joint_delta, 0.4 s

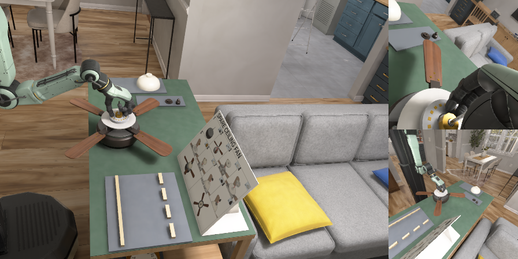R joints 19 -5 125 14 -85 -20, 500 -78 145, 0 0 -100, 100 7 0, 39, tips 19 27 149, 31 85 150, 8 85 150, -14 48 80. Torso joints 784. Base. Camera 172 -1248 1014, 43 68 -60, 89 -42 16

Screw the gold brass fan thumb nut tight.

R573584408699353159501t500500500i500500500m500500500r500500499 B500500500
